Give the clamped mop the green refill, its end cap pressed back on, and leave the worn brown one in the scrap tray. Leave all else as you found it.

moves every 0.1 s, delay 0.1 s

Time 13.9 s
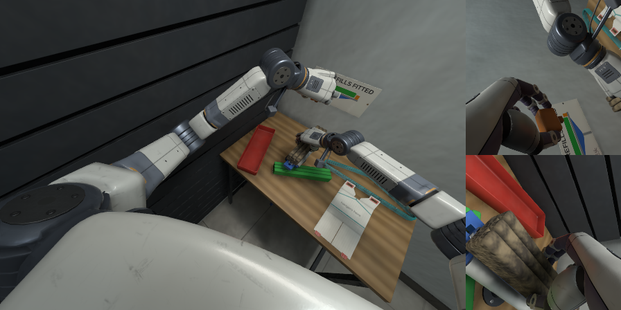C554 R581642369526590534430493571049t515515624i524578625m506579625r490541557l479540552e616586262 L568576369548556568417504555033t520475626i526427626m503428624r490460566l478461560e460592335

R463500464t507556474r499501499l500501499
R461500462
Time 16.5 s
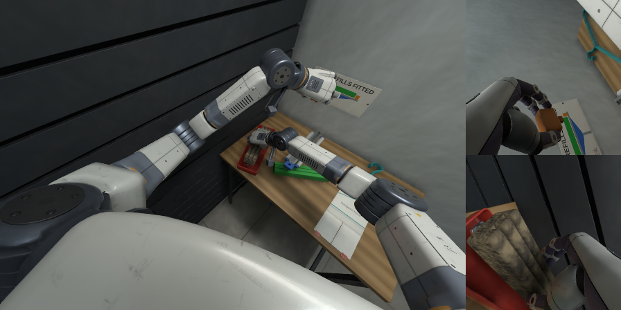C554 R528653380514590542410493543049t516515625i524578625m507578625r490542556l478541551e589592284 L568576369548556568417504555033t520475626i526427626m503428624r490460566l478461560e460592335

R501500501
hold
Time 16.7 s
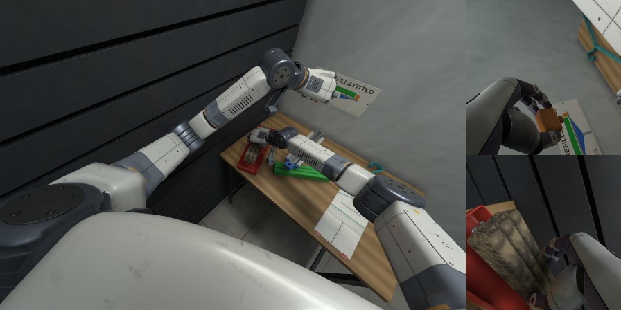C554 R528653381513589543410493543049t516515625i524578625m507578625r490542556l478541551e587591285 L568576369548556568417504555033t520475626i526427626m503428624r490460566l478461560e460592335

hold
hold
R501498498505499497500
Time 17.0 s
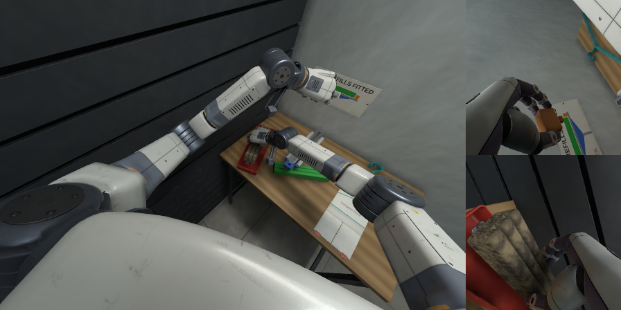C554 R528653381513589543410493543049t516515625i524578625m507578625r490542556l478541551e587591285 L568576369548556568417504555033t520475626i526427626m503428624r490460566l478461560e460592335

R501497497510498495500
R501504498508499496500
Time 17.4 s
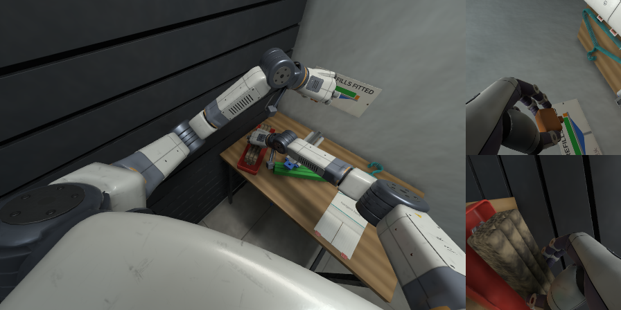C554 R529653381517584551409493541049t516515625i524578625m507578625r490542556l478541551e589593283 L568576369548556568417504555033t520475626i526427626m503428624r490460566l478461560e460592335

R500526500
R500522501499500500500
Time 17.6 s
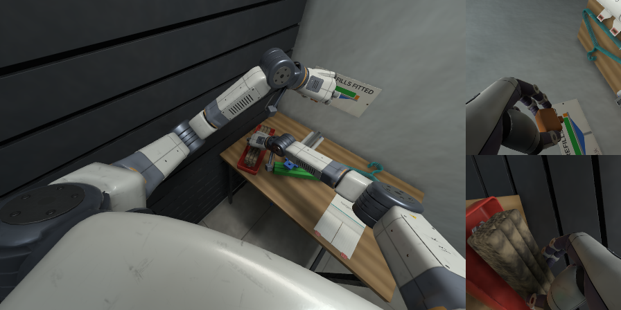C554 R528658381517584551409493541049t516515625i524578625m507578625r490542556l478541551e587595283 L568576369548556568417504555033t520475626i526427626m503428624r490460566l478461560e460592335

R500515500498500501500
R500507500
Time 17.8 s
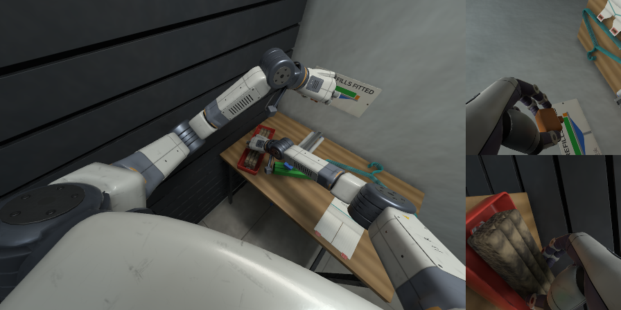C554 R529663381517584551409494541049t516515625i524578625m507578625r490542556l478541551e585596283 L568576369548556568417504555033t520475626i526427626m503428624r490460566l478461560e460592335

hold
hold
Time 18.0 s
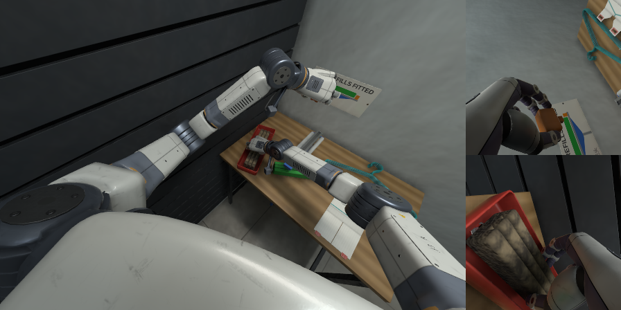C554 R529665381516585550409493541049t516515625i524578625m507578625r490542556l478541551e584597283 L568576369548556568417504555033t520475626i526427626m503428624r490460566l478461560e460592335

hold
R500501499t502532492i499484497m499484496
Rt501500500i500499500m500499500
R500501498t500498500i500502500m500502500
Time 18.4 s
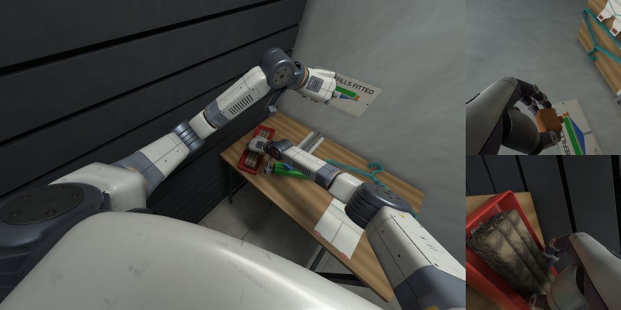C554 R529665381516585550409493541049t516514625i524579625m506579625r490542556l478541551e584597283 L568576369548556568417504555033t520475626i526427626m503428624r490460566l479461560e460592335

R500499498t500497500i500504500m500504500
R500491499t500489499i500510500m500510500r500499502l500500502
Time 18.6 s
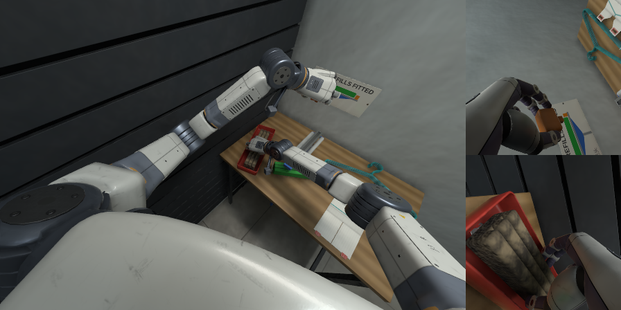C554 R528665381516585550409493541053t515512625i524580626m506580626r490542556l478541551e584597283 L568576369548556568417504555033t520475626i526427626m503428624r490460566l478461560e460592335

R501483500t500488499i500514500m500514500r501497503l501498503
R505479498500502500500t500494500i500509500m500509500r500498506l501498505
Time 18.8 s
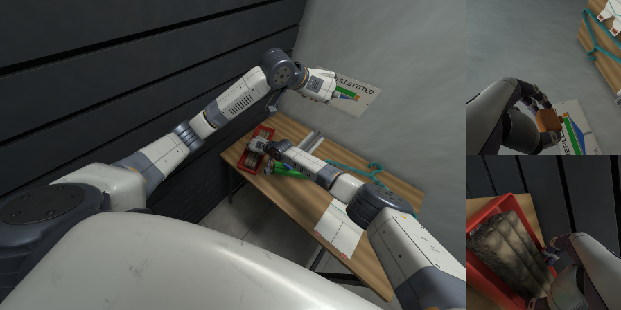C554 R528663380516585550409493541059t515509624i524583626m506583626r490542556l478541551e585597283 L568576369548556568417504555033t520475626i526427626m503428624r490460566l479461560e460592335

R510479495500506500500t500501500i500500499m500500499r500499504l500499503
R520479491500511500500i500495500m500495500r500500503l500500502
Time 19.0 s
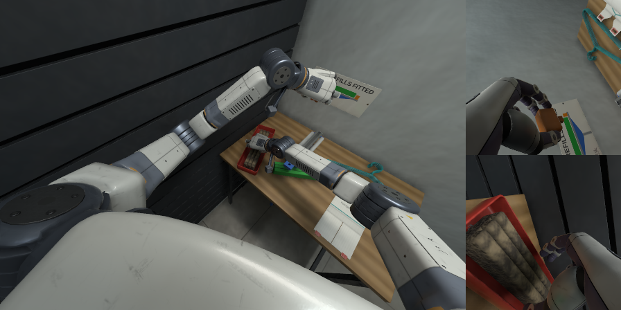C554 R529659380517585550409493542076t515501624i524593626m506593626r490540559l478539554e588595282 L568576369548556568417504555033t520475626i526427626m503428624r490460566l478461560e460592335

R529480487499515500500t500503500m500496500r500500502l500500502
R534480485500517501500r500500502
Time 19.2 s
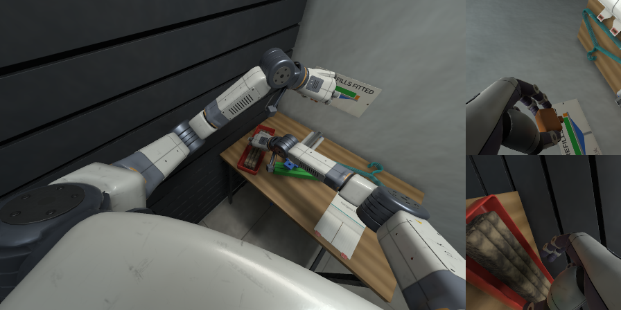C554 R533654378521585548413493549070t515504624i524589625m506590625r490540562l478539556e592596279 L568576369548556568417504555033t520475626i526427626m503428624r490460566l478461560e460592335

R535480485500518501500r500500502e521504479
R535481485500518500500r500500502l501500502
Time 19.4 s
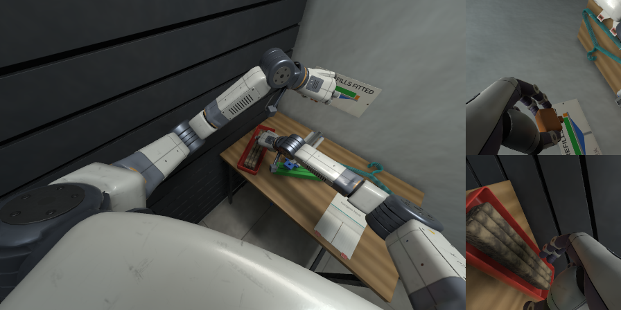C554 R541650375526585545420493559068t515505624i524588626m506588625r490540563l478539557e596598274 L568576369548556568417504555033t520475626i526427626m503428624r490460566l478461560e460592335

R535483485499518500500r500500502
R536487484499518500500r500500502
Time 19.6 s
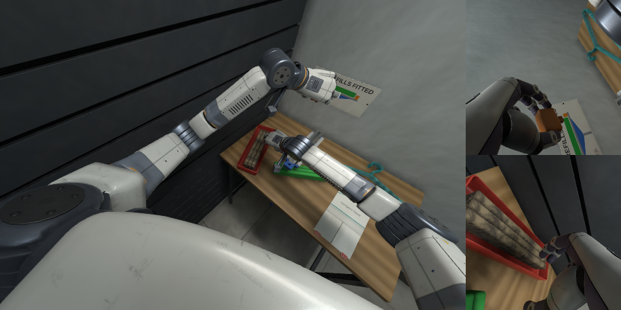C554 R549645371532585541429493570068t515505624i524588626m506588625r490540564l478539558e601599270 L568576369548556568417504555033t520475626i526427626m503428624r490460566l478461560e460592335

R536491483500518500500l500500501
R537494482500518500500
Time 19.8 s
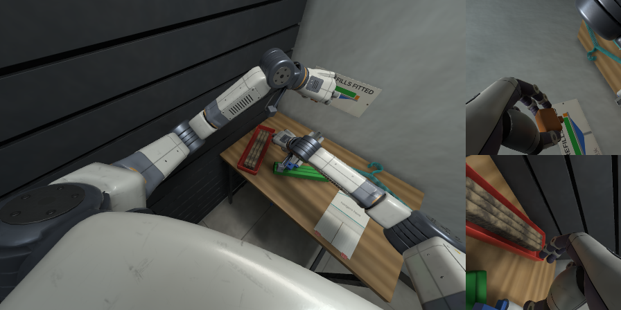C554 R557642367537586536439493579068t515505624i524588626m506588625r490540565l479539559e604599266 L568576369548556568417504555033t520475626i526427626m503428624r490460566l478461560e460592335

R538497482499518500500
R537499483499518500500
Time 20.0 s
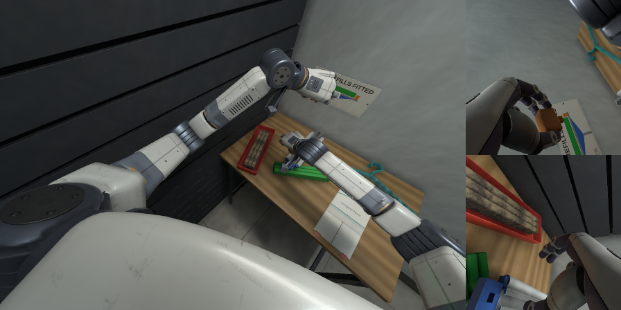C554 R565641363541586531451492587067t515505624i524588626m506588625r490540566l479539559e607601261 L568576369548556568417504555033t520475626i526427626m503428624r490460566l478461560e460592335

R538501483500518499500
R538505483500518499500e509501484
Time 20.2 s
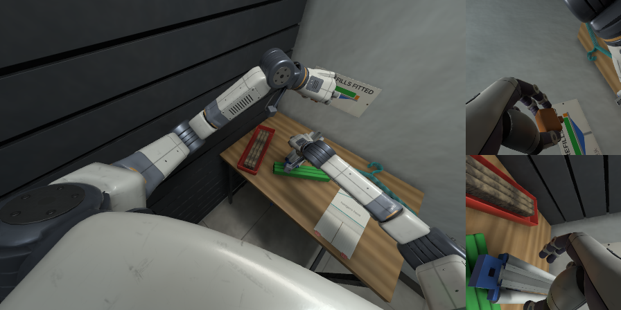C554 R574641359544586524463493593067t515505624i524588626m506588625r490540566l478539560e609601257 L568576369548556568417504555033t520475626i526427626m503428624r490460566l478461560e460592335

R538509484500518500500
R536515485500517500500
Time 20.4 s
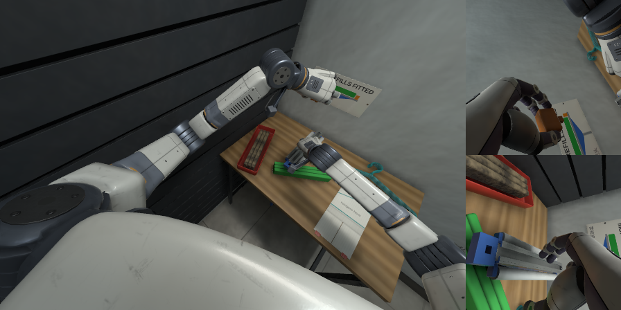C554 R583641355548586518476493597067t515505624i524588626m506588625r490540566l478539560e611602253 L568576369548556568417504555033t520475626i526427626m503428624r490460566l478461560e460592335

R534521487499517500500
R532527490500518500500
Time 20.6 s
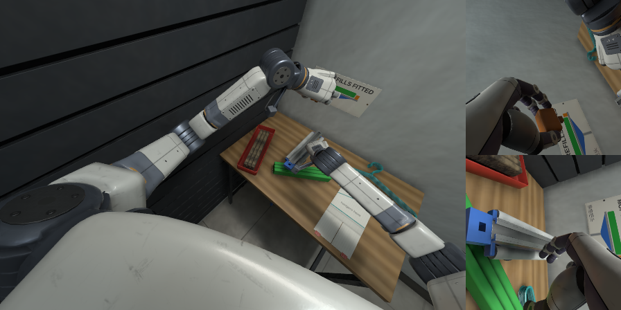C554 R591644352549586512489493599067t515505624i524588626m506588625r490540566l478539560e612603250 L568576369548556568417504555033t520475626i526427626m503428624r490460566l478461560e460592335

R530530492500517500500
R523525494500513500500
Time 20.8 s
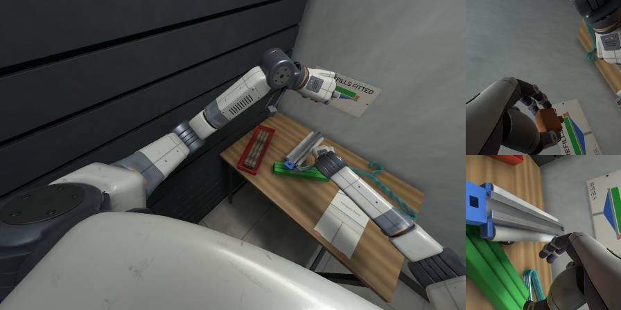C554 R598650349550586505503493600067t515505624i524588626m506588625r490540566l478539560e611605248 L568576369548556568417504555033t520475626i526427626m503428624r490460566l478461560e460592335

R516518496500508500500
R507509498500504500500
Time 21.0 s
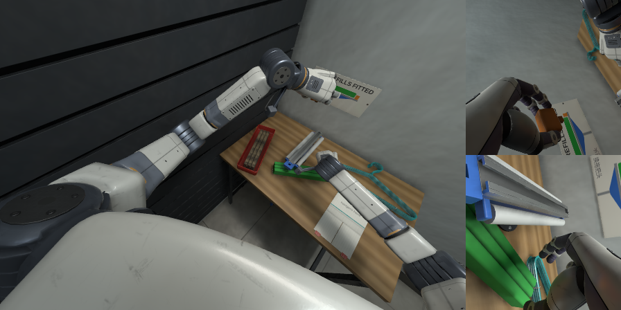C554 R603656347550586499513493599067t515505624i524588626m506588625r490540566l478539560e609607247 L568576369548556568417504555033t520475626i526427626m503428624r490460566l478461560e460592335

R502503499
hold
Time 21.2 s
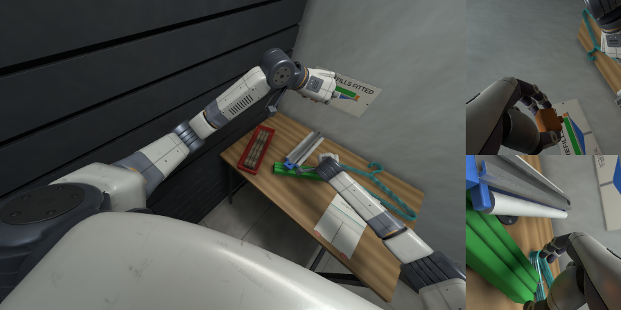C554 R605658347550587498517493598067t515505624i524588626m506588625r490540566l478539560e609608247 L568576369548556568417504555033t520475626i526427626m503428624r490460566l478461560e460592335

hold
R495505501
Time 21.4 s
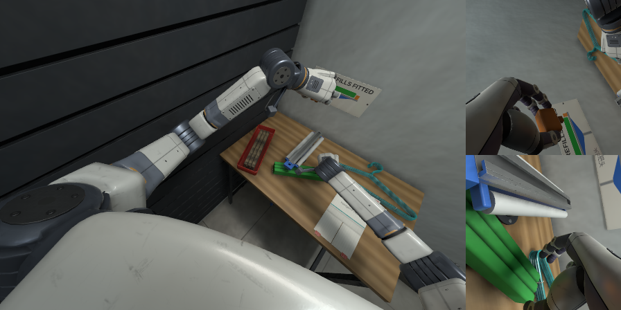C554 R605658347550586497517493598067t515505624i524588626m506588625r490540566l478539560e609608247 L568576369548556568417504555033t520475626i526427626m503428624r490460566l479461560e460592335

R491511502e495503504
R488517502e492505505
